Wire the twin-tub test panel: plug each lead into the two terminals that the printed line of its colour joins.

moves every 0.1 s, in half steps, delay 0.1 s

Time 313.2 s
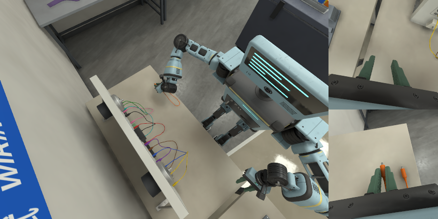C568 R482766413447567552571500571011e531694449 L601722231469591473434500575040e684685210

R478406479501472502500 L478492533511484488500
R479408478501470502500 L476494537513482487500
R481410477500468500500 L473496540514480489500
R482414478500466500500 L471498544514480489500
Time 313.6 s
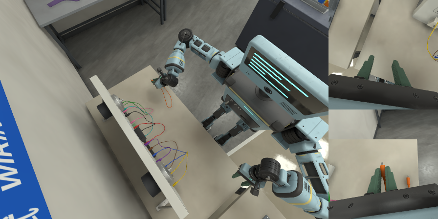C568 R477745408438567541555500584011e538691456 L596720238480595477426501567044e670683209

R486418480500466500500 L470500545517480489500
R490420482500466500500 L468502549517478489500e432490509
R493422482500466500500 L467504551517478489500e436490511
R496424485500464500500e525506518 L465506552520478489500
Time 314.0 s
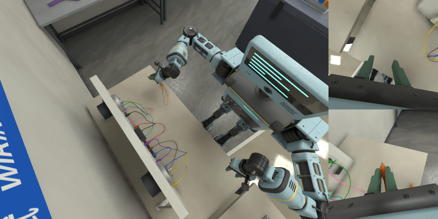C568 R474726403429567523531500595011e544689461 L589720248491599486416500554044e654682210

R498426488500464500500e524510517 L463510556521478491500
R501426489500464500500e523510515 L462512557519478492500
R505424491501464502500e519506513 L459512560521476494500
R509428492501466502500e515508509 L458516563522476492500
